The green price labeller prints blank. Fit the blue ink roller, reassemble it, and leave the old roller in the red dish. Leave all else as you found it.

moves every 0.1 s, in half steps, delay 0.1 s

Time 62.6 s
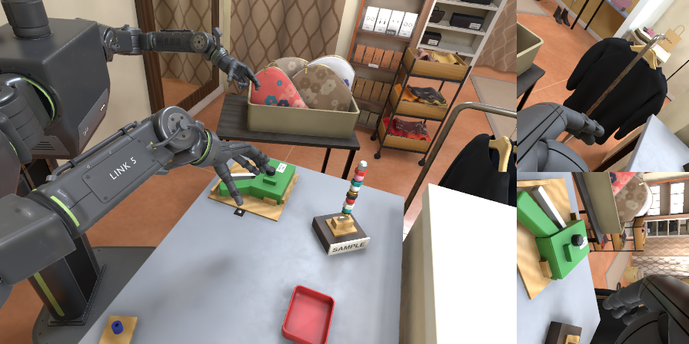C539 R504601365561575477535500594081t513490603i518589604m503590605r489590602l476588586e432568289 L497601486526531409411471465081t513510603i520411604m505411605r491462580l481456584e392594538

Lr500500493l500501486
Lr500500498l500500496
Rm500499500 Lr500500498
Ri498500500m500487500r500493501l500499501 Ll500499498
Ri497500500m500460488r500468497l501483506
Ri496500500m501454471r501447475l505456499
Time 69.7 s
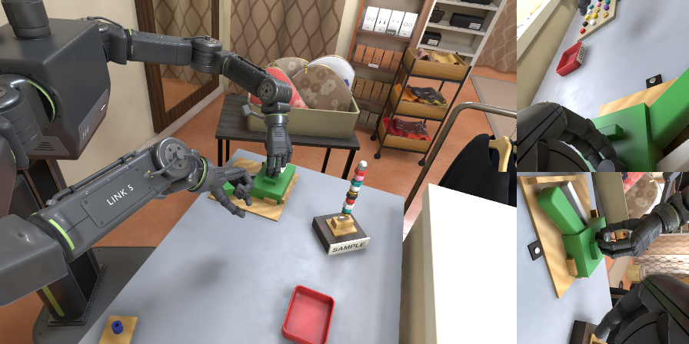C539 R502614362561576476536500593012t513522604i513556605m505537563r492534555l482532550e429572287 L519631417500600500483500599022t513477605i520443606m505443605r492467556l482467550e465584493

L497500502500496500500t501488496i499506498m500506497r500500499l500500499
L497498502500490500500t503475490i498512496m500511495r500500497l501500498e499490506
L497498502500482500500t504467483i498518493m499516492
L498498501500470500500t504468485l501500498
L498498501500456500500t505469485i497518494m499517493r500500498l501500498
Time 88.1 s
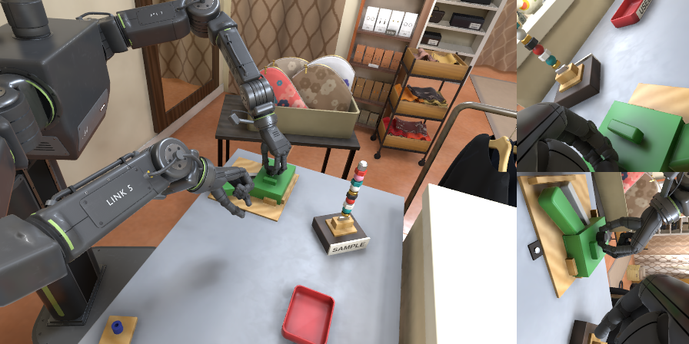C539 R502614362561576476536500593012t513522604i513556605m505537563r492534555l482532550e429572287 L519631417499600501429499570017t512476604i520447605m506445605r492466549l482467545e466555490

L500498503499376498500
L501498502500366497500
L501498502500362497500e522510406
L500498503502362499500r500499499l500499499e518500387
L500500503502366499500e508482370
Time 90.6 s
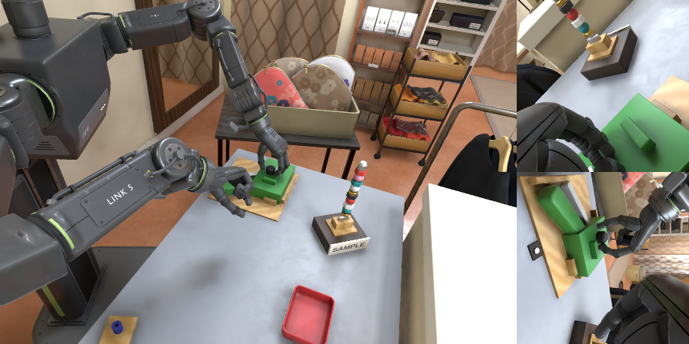C539 R502614362561575476536500593012t513522604i513556605m505537563r492534555l482532550e429572287 L519632417499600502415498553030t512482605i520440605m506439605r492466553l482466547e466557490

L504494502496608498500r500500502l500500501
L503496500496608498500
L500498500494616499500
L498500501496624501500l501501501e519576438
L496500501496620501500
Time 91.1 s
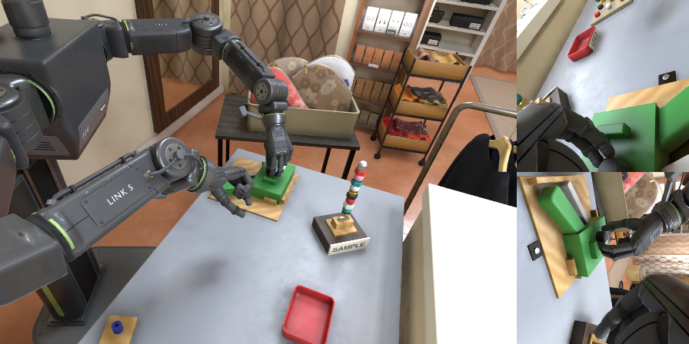C539 R502614362561576476536500593012t513522604i513556605m505537563r492534555l482532550e429572287 L520631417500600502478498597030t512482605i520440605m506439605r492466555l481466549e467571492

L494498499497606500500
L494496499497570500500
L496498501499538498500
hold
hold
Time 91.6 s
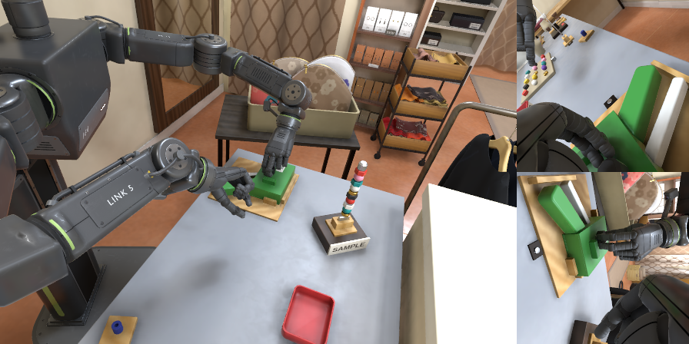C539 R502614362561576476536500593012t513522604i513556605m505537563r492534555l482532550e429572287 L519631417499600499541501591030t512482605i520440605m506440605r492466555l482467550e471579478

hold
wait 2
Lt500496500i500503500m500502500
L498500501500498500500t500494500i500505500m500505500
L498500501500496500500t500494500i500505500
L498498501500494500500t500495500i500505500m500505500
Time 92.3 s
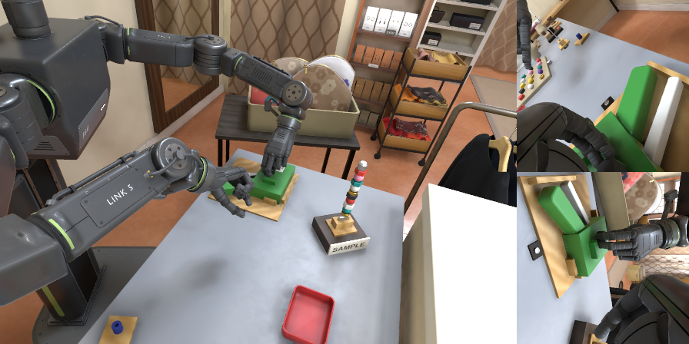C539 R502614362561576476536500593012t513522604i513556605m505537563r492534555l482532550e429572287 L519631417500600500543500590025t512479605i520442605m506442605r492466555l482467550e471579477

L497498502500488500500t500500499i500501500m500505500
L497498502500480500500t500496499i500503499m500502499
L497498502500458500500t501488497i499506498m499504498r500500498l500500499e491488544
L498498504500436500500t502484496i499507498m499505497l500500498
L497498502500408500500t502486496r500500497
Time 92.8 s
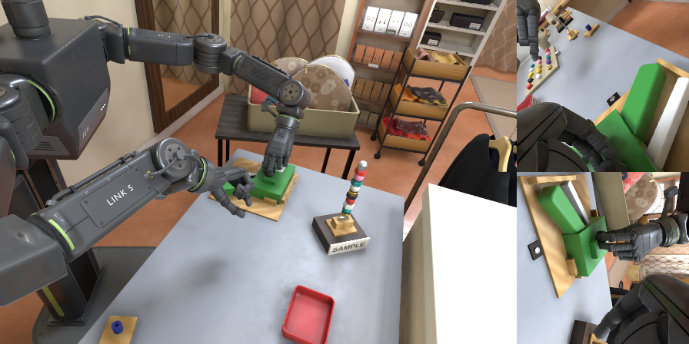C539 R502614362561576476536500593012t513522604i513556605m505537563r492534555l482532550e429572287 L519631417500600500532500595019t512477604i520445605m505445605r492466555l482467550e470578481

L497498502500388500500t503486496i499508498m500505498l501500498e477442570
L496496501499380498500t503485495i499509497m500506498r500500498l501499498
L494496499497384500500t503483495i498510497m500507498r500500498e487380510
L494496499496392501500t504482494i498511497m500508498r500500498l500500498e492378476
L494498499496398501500r500500498l500500498e496416471
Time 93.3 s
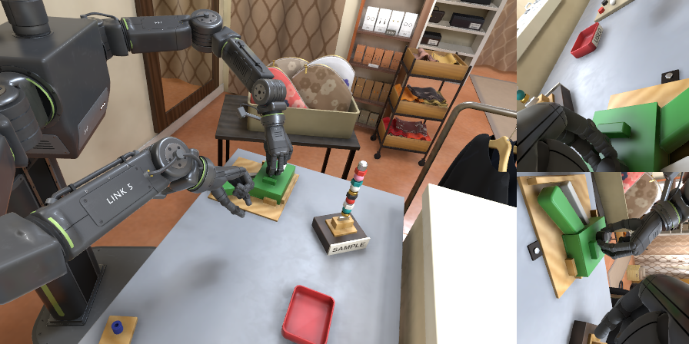C539 R502614362561575476536500593012t513522604i513556605m505537563r492534555l482532550e429572287 L519631417500600502459498591017t511475604i521445605m505446605r492466552l483466546e466564493

L496498501498402501500m500507497r500500498e500470480
L497498500499396498500r500500498l500500498
L500498500499382498500
L500498500500370497500
L500496500500364497500r500499499l500499499e524512415
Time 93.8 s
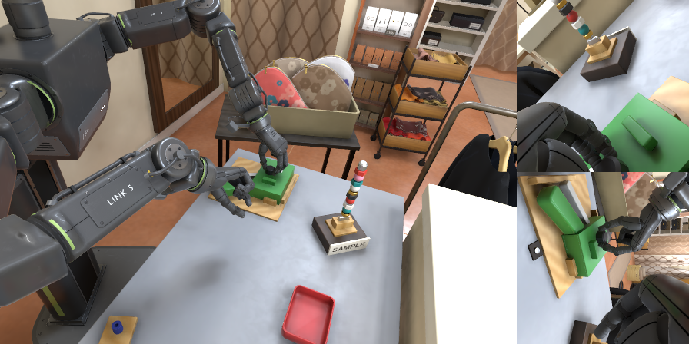C539 R502614362561576476536500593012t513522604i513556605m505537563r492534555l482532550e429572287 L519631417499600501412499547017t512475604i520445605m505446605r492466549l482466544e467555488

L500498500502362499500e521502394
L500498500502362499500e514488375
L498498501502370499500e505480369
L498498501503382500500r499499499l500499500e497484375
L498498501503412500500e493488400
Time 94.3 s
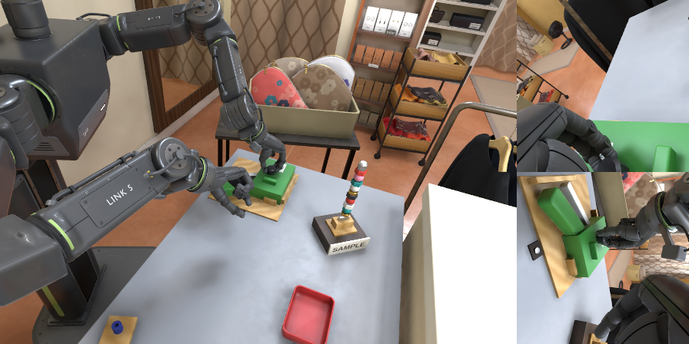C539 R502614362561575476536500593012t513522604i513556605m505537563r492534555l482532550e429572287 L519631417500600499415499447017t512476604i520445605m505447604r492466548l482466543e470554467

L498496501501448502500t505480493
L498496501500478500500
hold
L498498501
hold
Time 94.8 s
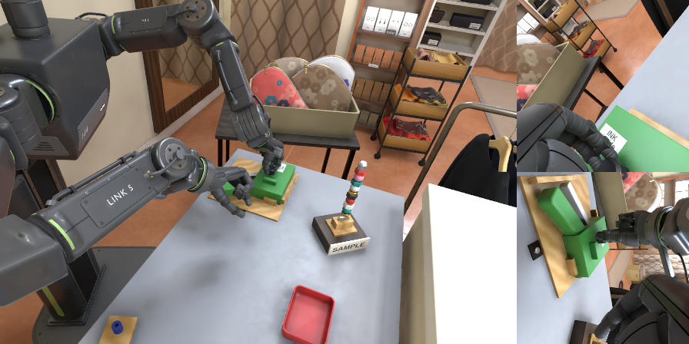C539 R502614362561575476536500593012t513522604i513556605m505537563r492534555l482532550e429572287 L519631417500600500441500419017t511476604i520446605m505447604r491465547l482465543e469552455

Lt504486496i498507498m500504499r500499500
L497498500501508502500t501496499i499502499m500501499r500499500
L496498501501522502500t500501500i500499500m500499500r500501500e503506520
L497498502500550500500t500501500m500499500r500501500
L497498502498580501500t500502500i500499500m500498500
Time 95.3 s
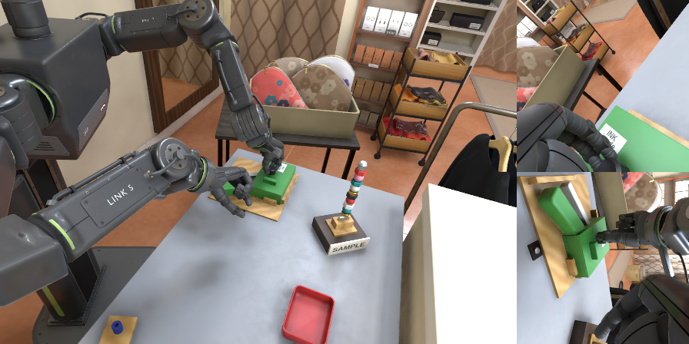C539 R502614362561576476536500593012t513522604i513556605m505537563r492534555l482532550e429572287 L519631417500600500440501420019t512477604i520445605m505447605r491464547l482465543e469552456

L496498501498606501500t500502500i500498500m500497500e499494593
L494500499498622501500t500504500i500495500m500494500r500500501l500500501e500530624
L496498501498630501500r500501503l500502502e496550638
L497498502499632498500i500498500l501502505
L500498503498634497500t501501500r500501505l500501503e481524599
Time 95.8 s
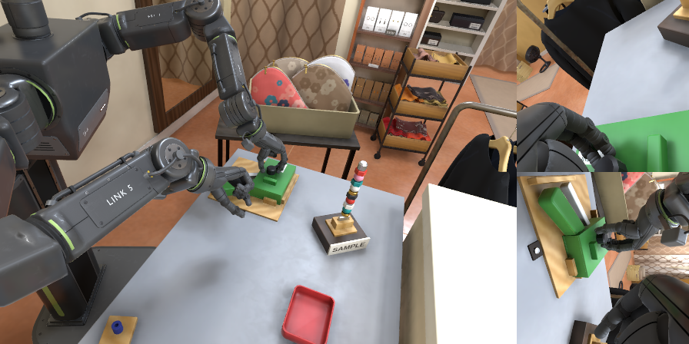C539 R502614362561575476536500593012t513522604i513556605m505537563r492534555l482532550e429572287 L519631417499600500402499482029t512482605i520440605m505441605r492466548l482465544e469554476

L497498502497632500500t501500500r500500504
L498498504497624500500m500500501r500500503l500500501
L502494503496616498500r500500502
L504496502495608496500r500500502l500500501e499556528
L504496502495606496500l500500501
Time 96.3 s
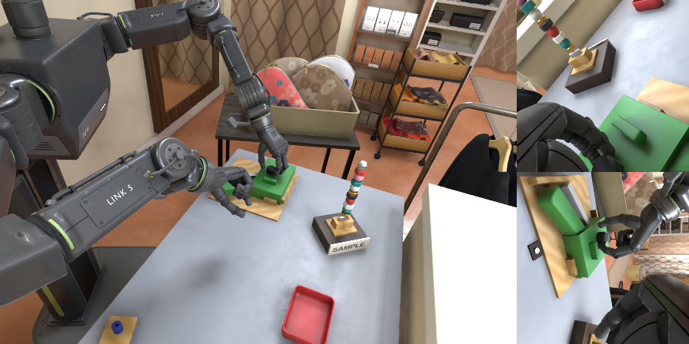C539 R502614362561575476536500593012t513522604i513556605m505537563r492534555l482532550e429572287 L518631417499600502426498568031t513482605i520439605m505439606r492466554l482467547e466558491

L501498502496608498500l500500501
L500498503497618500500l500500501e514592469
L498498501497624500500l501501502
L496498498497620500500
L496498498497602500500e524530402
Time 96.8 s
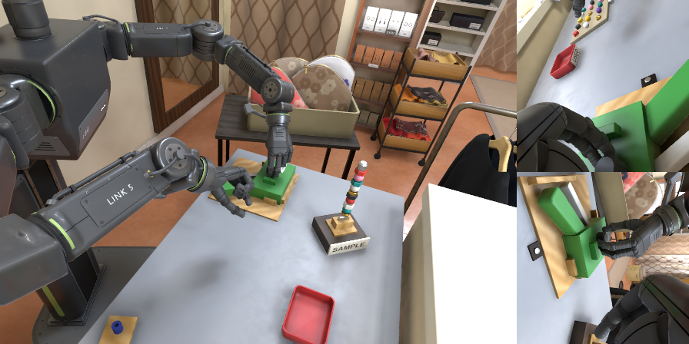C539 R502614362561576476536500593012t513522604i513556605m505537563r492534555l482532550e429572287 L519631418500600502488498599030t513482605i520439605m505440606r492466555l481467549e468574490

L494498499497568500500
hold
hold
hold
hold
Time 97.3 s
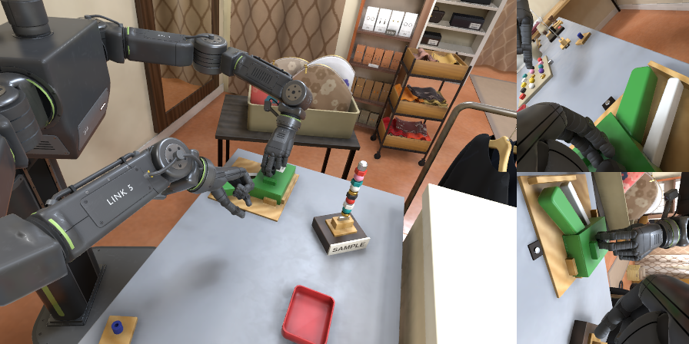C539 R502614362561575476536500593012t513522604i513556605m505537563r492534555l482532550e429572287 L519631417500600499543501590030t513482605i520439605m505440606r492466555l482468550e471578478

Lt500499500i500501500m500501500
Lt500495500i500505500m500506500
Lt500495500i500505500
L498498501500496500500t500495500i500506500m500506500
L498498501500494500500t500495500i500506500m500501500
L497498502500488500500t500500499i500506500
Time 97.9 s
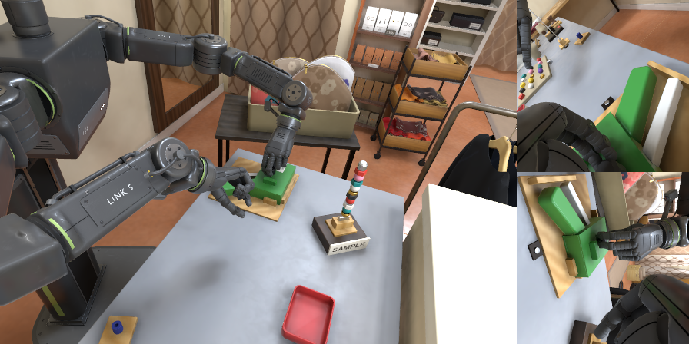C539 R502614362561576476536500593012t513522604i513556605m505537563r492534555l482532550e429572287 L519631417500600500543500590022t513478605i520444606m505444606r492466555l482468550e471578478

L497498502500480500500t500493498i499503499m500505498
L498500504500460500500t501486496i498506498m500509497r500500498l500500498
L500500503500436500500t501485496m500508497l501500498e485484561
L500498503500408500500t502485496i499506498m500508497r500500497l501500498
L500498503500386500500t502484495i499507497m500509496l501500498
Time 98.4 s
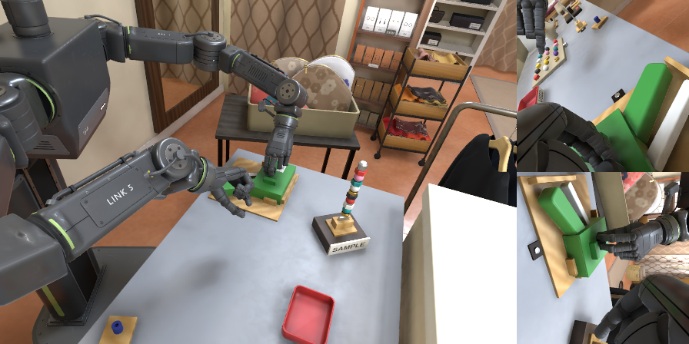C539 R502614362561576476536500593012t513522604i513556605m505537563r492534555l482532550e429572287 L519631417500600501523500597018t513477604i520446606m505445606r492466554l482467549e469577484

L498498501499380498500t502483495i499509497m499510496r500500498e481416549
L498498501497382500500t501482495m499511496r500500498l500500498e487380510
L497496502496390498500t501482494r500500498l500500498e492374479
L495498504497398500500m500510496r500500498e496410471
L495498504498404501500e500466480
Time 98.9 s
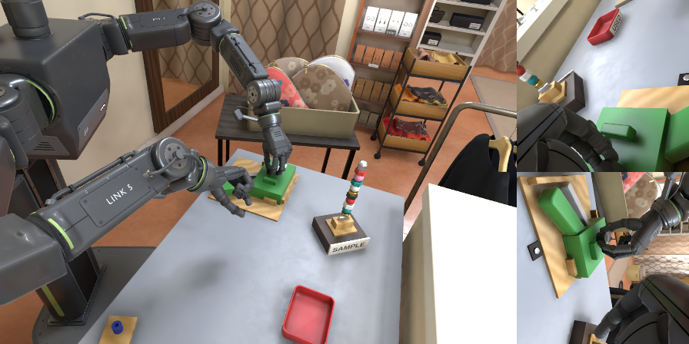C539 R502614362561575476536500593012t513522604i513556605m505537563r492534555l482532550e429572287 L519631417500600502445499583018t513476604i521447605m505446605r492467551l483467546e466559491

L497498502498396501500i498509497r500499498l500499498
L500498503499382498500
L500498503500370497500
L501498502500364497500e522512419
L500498503500362497500r500499499l500499499e521504397
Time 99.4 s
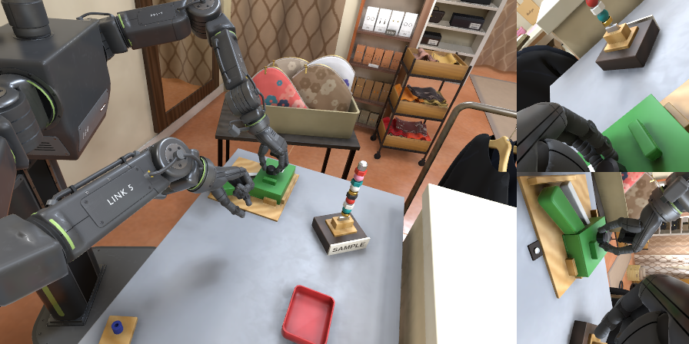C539 R502614362561575476536500593012t513522604i513556605m505537563r492534555l482532550e429572287 L519631417499600500402499521017t513476604i520446605m506445605r492466549l482466544e468555485

L500500503502364499500e512488376
L497498502502372499500e504482372
L497498502502384499500e496484378
L497498502502414499500r499499499l500499500e492488406
hold
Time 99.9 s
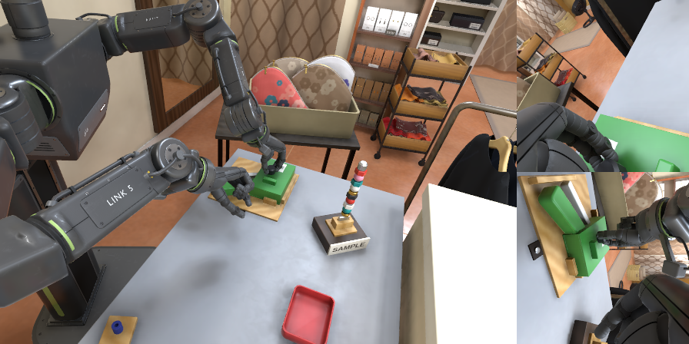C539 R502614362561576476536500593012t513522604i513556605m505537563r492534555l482532550e429572287 L519631417499600500426499433018t513477604i520447605m505446605r492465548l482465543e470553462

L498498501500480500500
Lt501487497i499505499m499507498
Lt501486496i499505498
Lt501487496
L497498502500502500500t501491498i499504499m500505498
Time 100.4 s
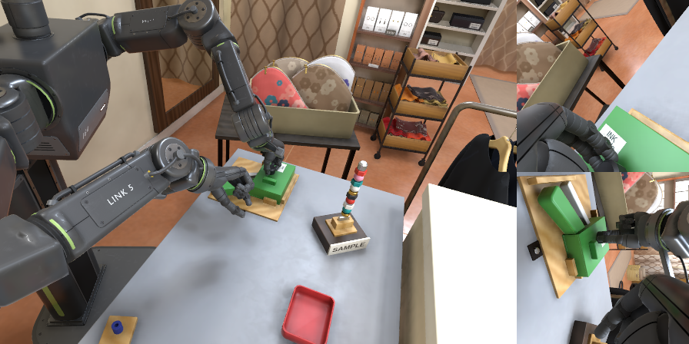C539 R502614362561575476536500593012t513522604i513556605m505537563r492534555l482532550e429572287 L519631417499600500442500418018t513477604i520447605m505446606r491464547l482465543e469552455

L497498502500508500500t500497499i500501500m500502499
L497498502499522498500t500501500i500499500m500499500e503500520
L497498502499552498500t500501500i500499500m500499500
L497498502499582498500t500502500i500498500m500498500
L497500502500608500500t500502500i500498500m500497500e499496593
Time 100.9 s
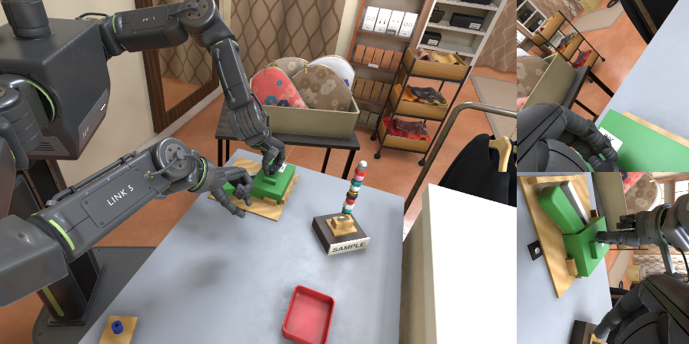C539 R502614362561576476536500593012t513522604i513556605m505537563r492534555l482532550e429572287 L519631417500600500429500430022t513479604i520445605m505444606r491464547l482465543e469552458

L496500501500622500500t499504500i500495500m500495500r500500501l500500501e500530624
L497498502499630498500t499502500r500500503l500501503e496550638
L498498504499632498500r500501503l500501503
L498496504497634500500r500502505l501502505
L497496502497632500500r500501503l501501503
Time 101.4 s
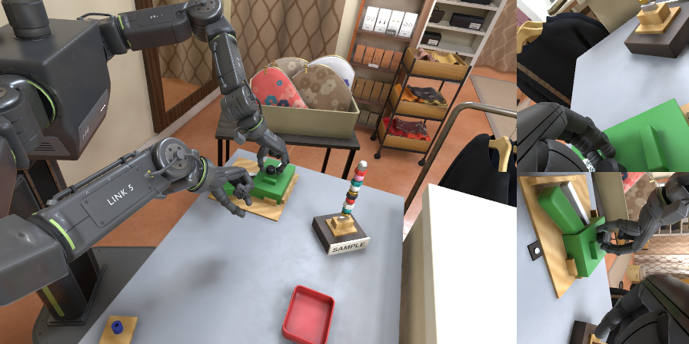C539 R502614362561576476536500593012t513522604i513556605m505537563r492534555l482532550e429572287 L519631417499600501401499510030t512482604i520440605m505439606r491465550l481466545e468555481

L497496502497626500500m501500499r500499503l500500502
L501496502495616496500r500500502l500500501
L504496502495610496500l500500501e499552526
L504496502495608496500
L501496502496612498500r500500501l500500501
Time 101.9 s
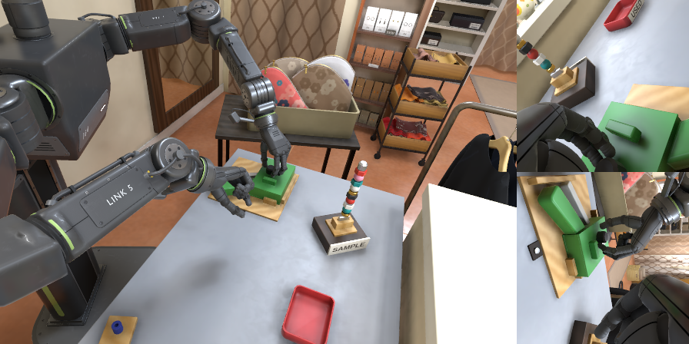C539 R502614362561575476536500593012t513522604i513556605m505537563r492534555l482532550e429572287 L519631417499600502438498578030t512482604i520440605m506439605r491466554l482466549e466560493

L498498501497620500500r500500501
L498498501497624500500e525572429
L497500500496618501500
L494498499496600501500
L494500499497564500500l501501500
